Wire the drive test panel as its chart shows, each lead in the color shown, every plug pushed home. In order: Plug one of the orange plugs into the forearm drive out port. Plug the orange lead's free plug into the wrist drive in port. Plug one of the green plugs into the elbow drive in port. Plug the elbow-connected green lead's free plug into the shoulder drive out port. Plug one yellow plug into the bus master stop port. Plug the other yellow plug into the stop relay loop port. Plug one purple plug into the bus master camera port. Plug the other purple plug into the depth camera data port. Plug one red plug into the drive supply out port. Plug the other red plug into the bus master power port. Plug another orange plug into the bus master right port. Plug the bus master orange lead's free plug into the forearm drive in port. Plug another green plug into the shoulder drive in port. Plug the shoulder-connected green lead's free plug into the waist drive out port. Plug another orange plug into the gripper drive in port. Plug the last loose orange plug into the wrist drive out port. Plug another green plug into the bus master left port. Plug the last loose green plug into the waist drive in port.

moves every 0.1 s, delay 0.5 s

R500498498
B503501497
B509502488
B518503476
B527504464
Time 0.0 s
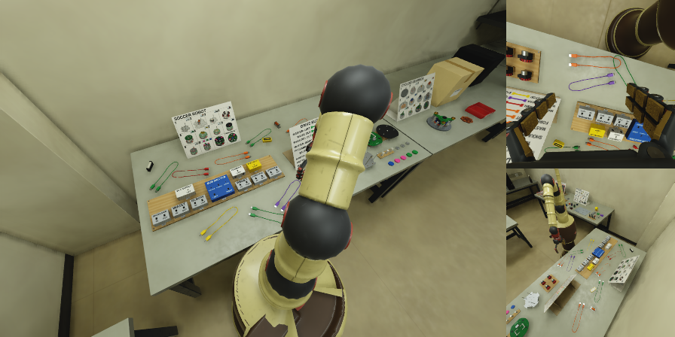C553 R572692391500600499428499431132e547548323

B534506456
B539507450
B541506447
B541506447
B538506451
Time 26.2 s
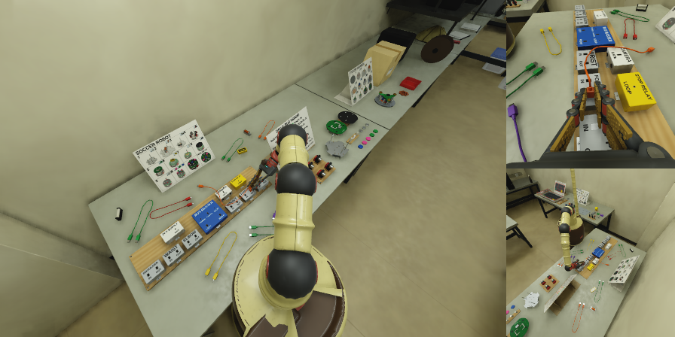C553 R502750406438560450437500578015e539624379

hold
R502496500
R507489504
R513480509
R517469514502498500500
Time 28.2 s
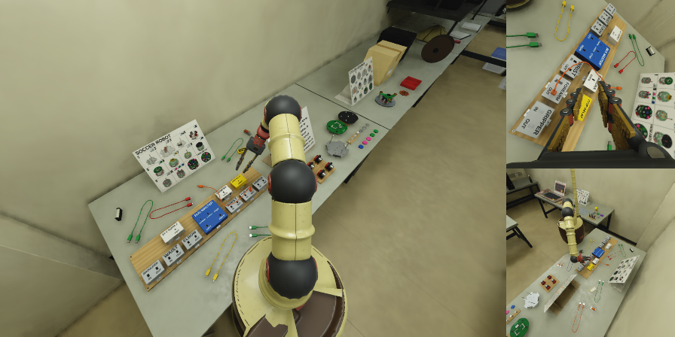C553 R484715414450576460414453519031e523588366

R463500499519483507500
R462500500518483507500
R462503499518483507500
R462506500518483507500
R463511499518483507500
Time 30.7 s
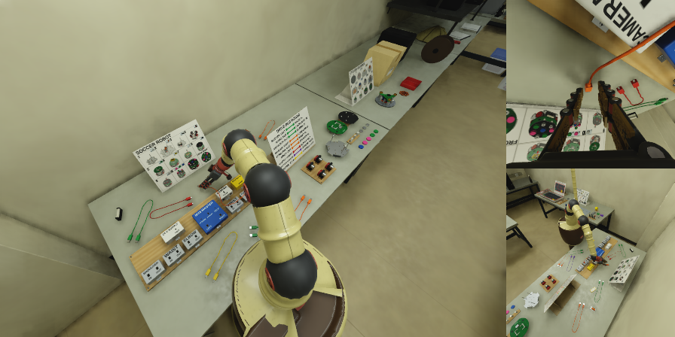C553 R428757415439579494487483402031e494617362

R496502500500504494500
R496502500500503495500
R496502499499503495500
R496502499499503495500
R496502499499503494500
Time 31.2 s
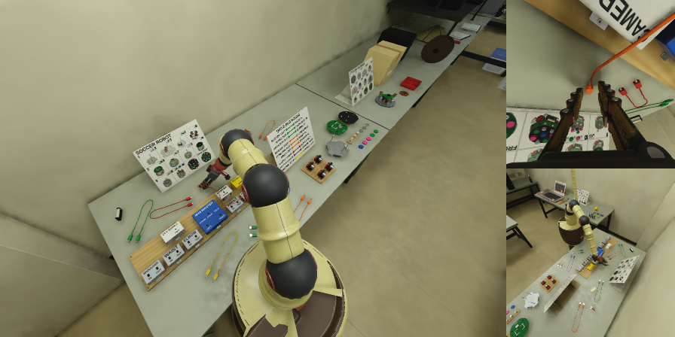C553 R427759415444583495481482403031e490616362

R496502499499503494500
R496502499500502496500
R496503500
R496502500
R496501500
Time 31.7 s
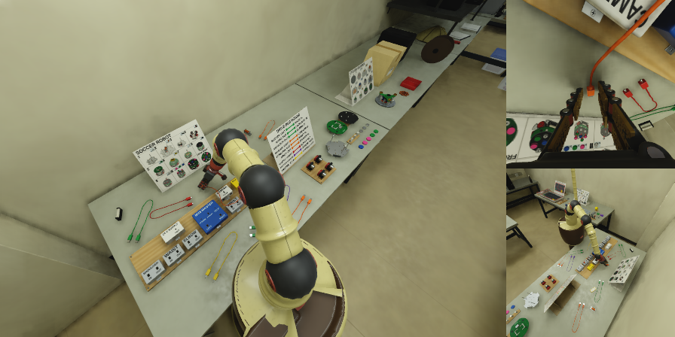C553 R425761416453588497474482405031e486616362

R496502499
R501498498
hold
hold
hold
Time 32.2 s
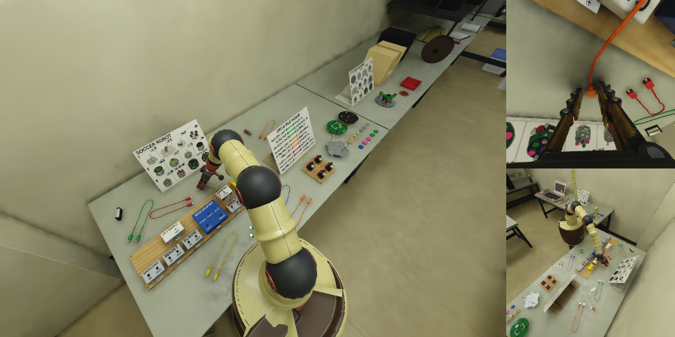C553 R422763416456590497472483405031e483617362

hold
hold
R500498499500500500469
hold
hold
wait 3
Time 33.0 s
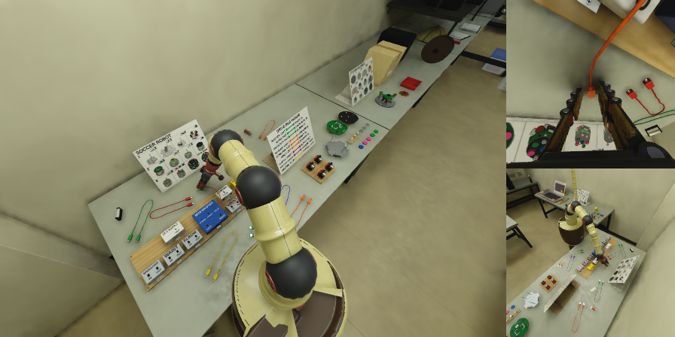C553 R423763416456590497472483405031e483617362

hold
hold
hold
hold
hold
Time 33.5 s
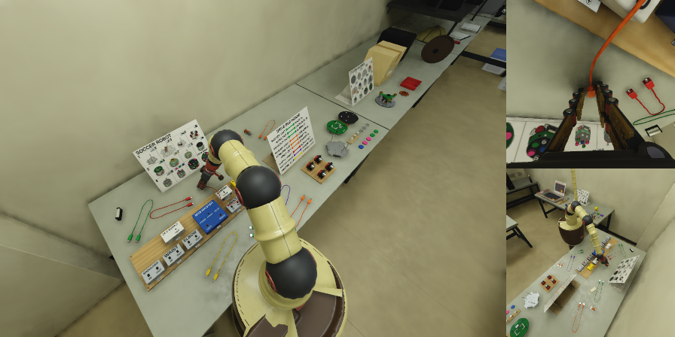C553 R423763416456590497472483406016e483617362

R500495498
R500490498
R500483499
R501478499
R501478499
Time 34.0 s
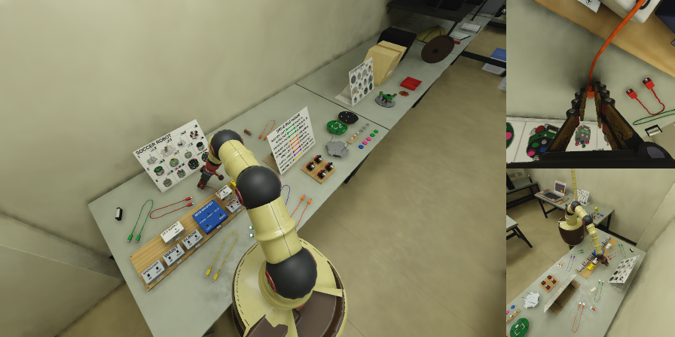C553 R423763416456590497472483406015e483617362

R500482498
R500489499
hold
hold
R500498499
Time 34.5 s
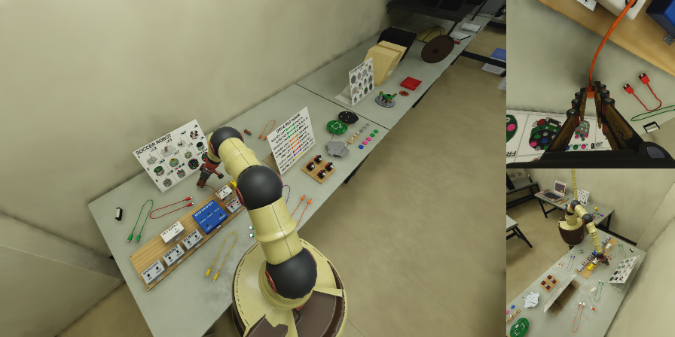C553 R423757416456590497472483406015e484610360

hold
hold
R501486498500500499500
R502472498501499498500
R504458496502495494500
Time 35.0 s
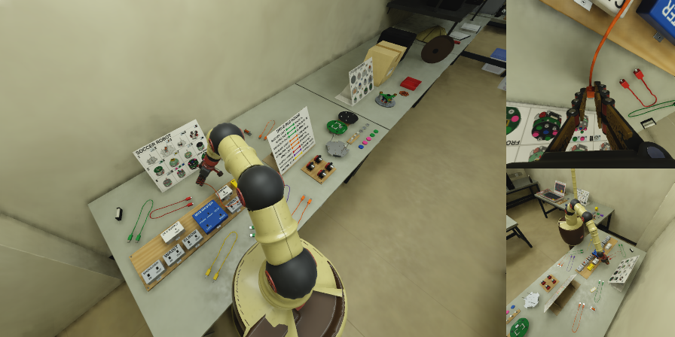C553 R423753416456590497472483406015e484608360

R508453492503492489500
R512447490505490485500
R516447490506488482500
R525453492506486480500
R535462495506485478500
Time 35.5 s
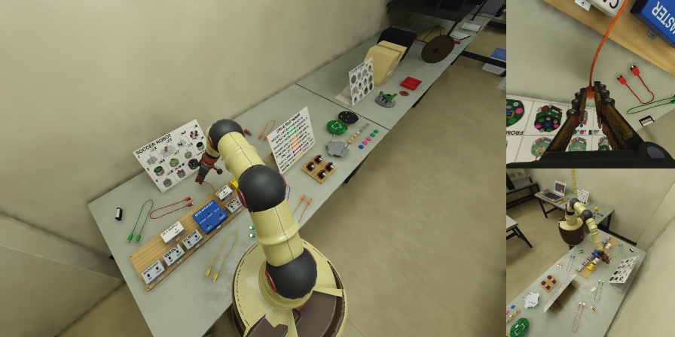C553 R424744415459591497474486405015e484600357

R544474499507485478500
R548484502507486478500
R550493501507486478500
R549497499507485478500
R544499487508485478500
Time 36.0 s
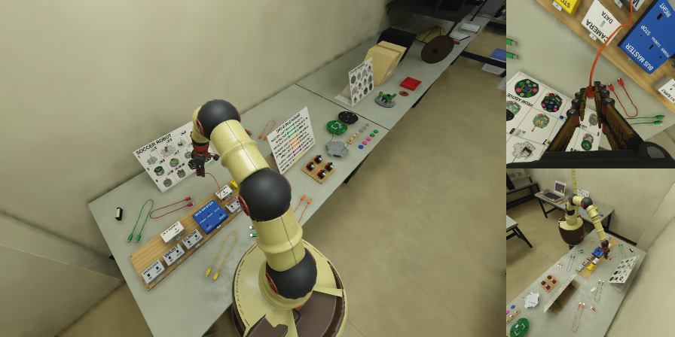C553 R437719412492600503497503400015e483577347

R537498474508485478500
R524497461508485478500
R512498453508485478500
R504501449508486478500
R502506449507486478500
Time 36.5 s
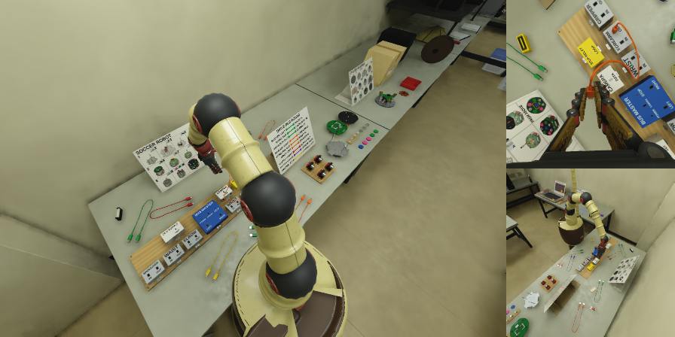C553 R459717411523596516523511403015e483571340

R506516453506486480500
R512527458506487481500
R515537470505489484500
R514542483504491487500
R510541492503494492500
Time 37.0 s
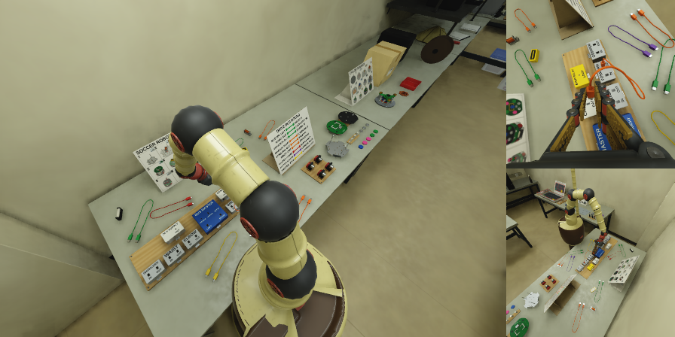C553 R466717389549578539552509415015e471572326

R506535496502496496500
R503524498
R503515498
R502506499
hold
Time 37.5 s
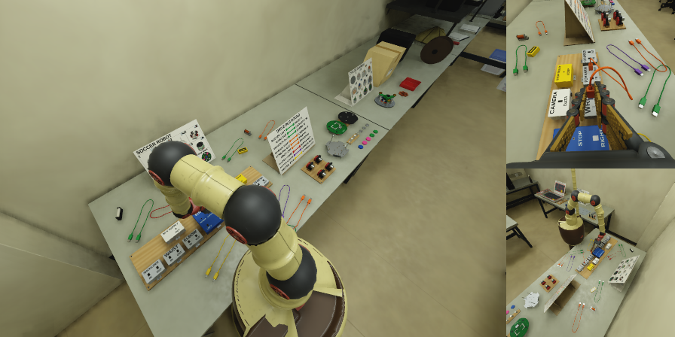C553 R472737375559559555568500427015e456594321

hold
hold
hold
R502499501
R502499502
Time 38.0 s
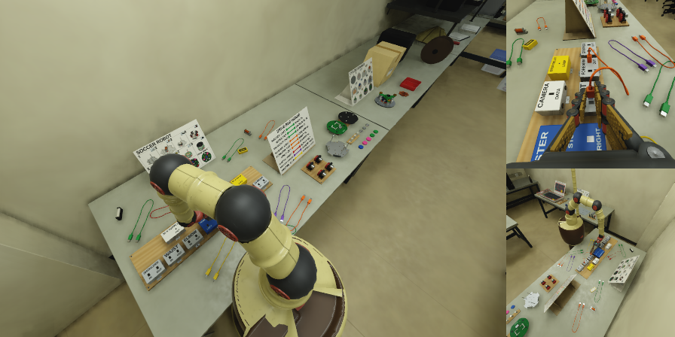C553 R472743375559558556569500428015e454601322

hold
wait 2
R501499500
R501501499
R500503498
R500504498500501500500
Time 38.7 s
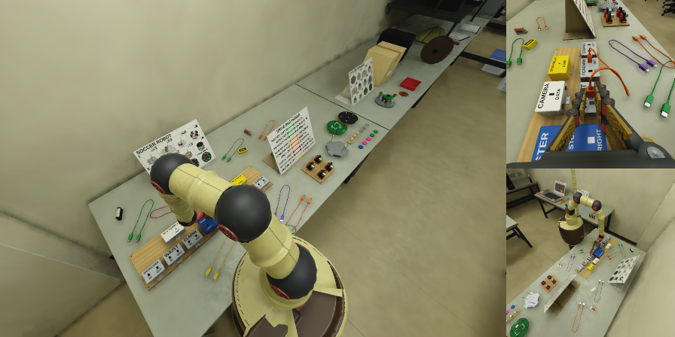C553 R472744376559559556569500428015e454601322

R500504498
R500504498
R500504498500500500500
R502503499
R502502500
hold
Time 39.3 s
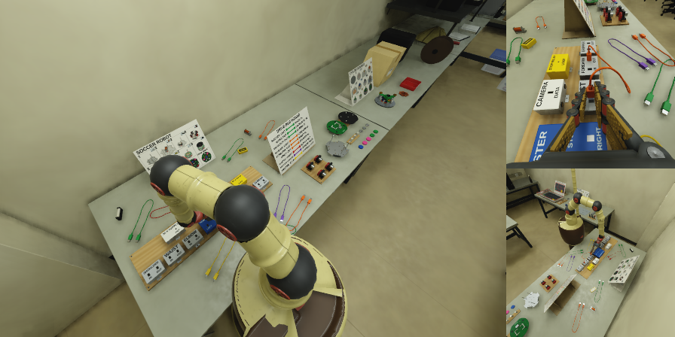C553 R472746375559558555568500427015e453604322

R502499501
R502499501
R502500500
R502501500
hold
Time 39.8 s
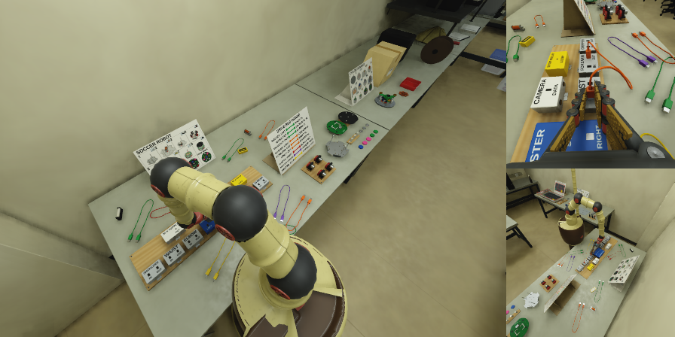C553 R472748374560558555568500427015e452606322

R502500501
R502500501
R501499500
hold
hold
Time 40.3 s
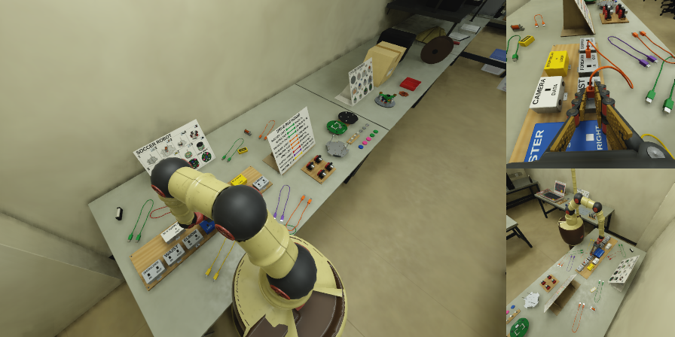C553 R472748375560558555568500427015e452606323

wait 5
R501501500
R501504500
R501505500
R502505500499500501500
R502505501
R502506501498500502500
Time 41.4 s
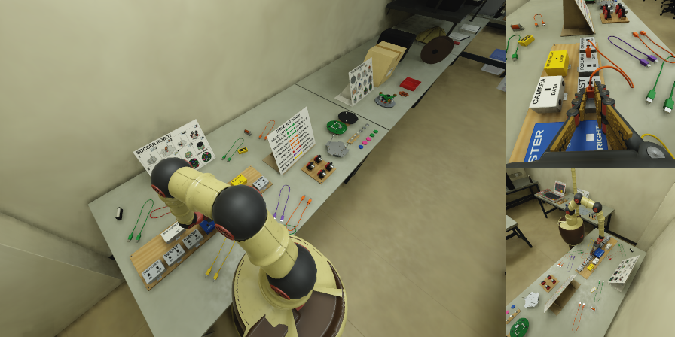C553 R472749375560558555568500427015e452607323

R502508501
R502509501498500503500
R502510501
R503511501
R501499501500500500500
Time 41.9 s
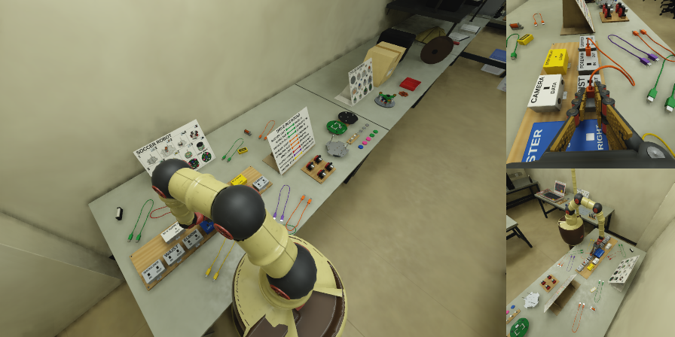C553 R471750375560559555568499427015e451608324

R502499500499500501500
hold
R502499500
hold
hold
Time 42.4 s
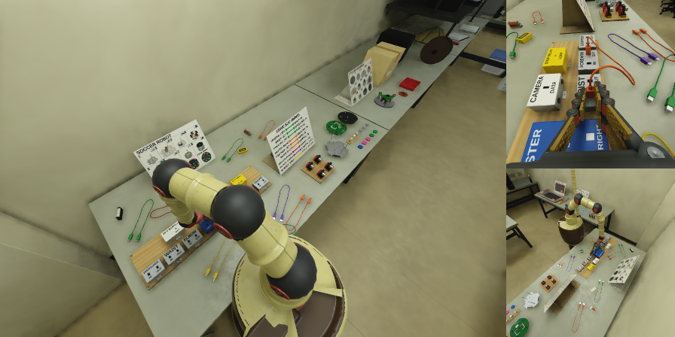C553 R471751376560559554568498427015e450609325

R502499499502500502500
R502499499503500502510
R502499499502500501508
hold
hold
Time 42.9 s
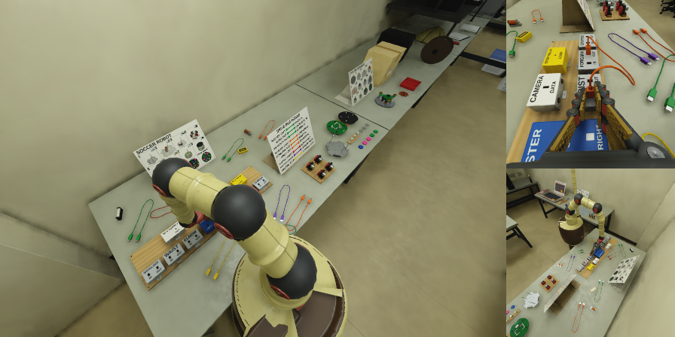C553 R472751375559560554568498427015e452607324

hold
R502500499
hold
R503498501
R504496502
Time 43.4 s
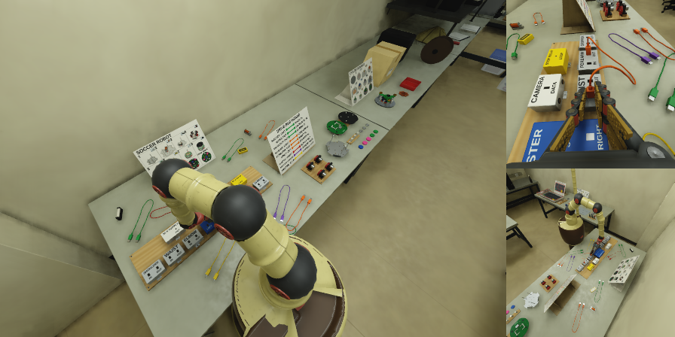C553 R472750375559559555568501427022e452608323

hold
hold
R502498500
R502498500500500500477
hold
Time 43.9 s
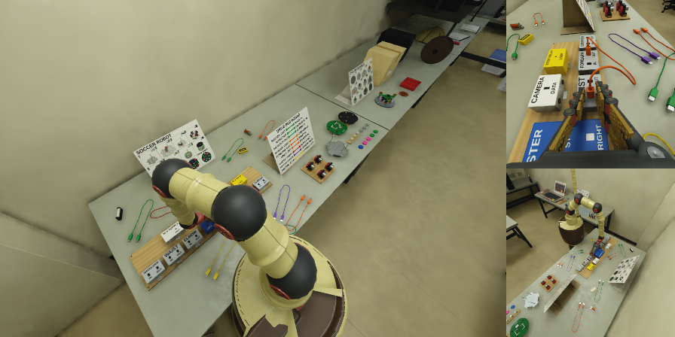C553 R472750375559559555568501427023e452607324

R501499500
hold
hold
hold
hold
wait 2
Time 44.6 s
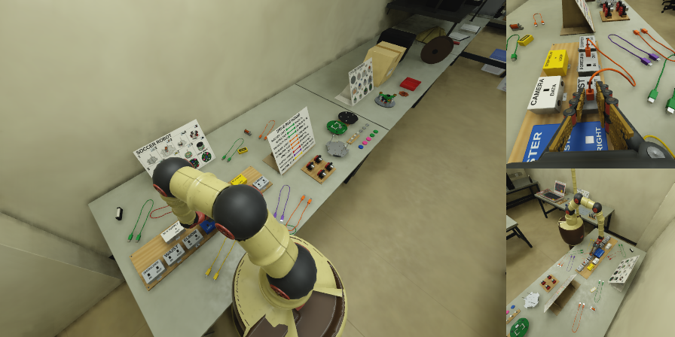C553 R473750375559559555568501427020e453607324

hold
hold
hold
hold
R501500500498500501500
